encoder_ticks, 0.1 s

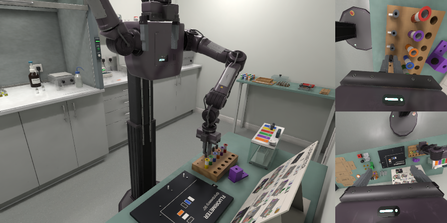R joints -5 147 32 108 -84 60 132, 391 -268 586, 0 0 -100, 0 100 0, 110. L joints 74 13 -114 85 -61 -14 77, 404 29 64, 0 0 -100, 100 9 0, 12. Torso joints 927. Base. Camera 904 -712 639, -68 63 -38, 68 74 2
1996,3718,2413,3280,1093,2725,3547,110,2887,2199,748,3017,1356,1893,2925,12,927,0,0,2048

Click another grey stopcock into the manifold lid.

1996,3718,2413,3280,1093,2725,3547,110,2891,2202,752,3024,1350,1894,2929,7,927,0,0,2048
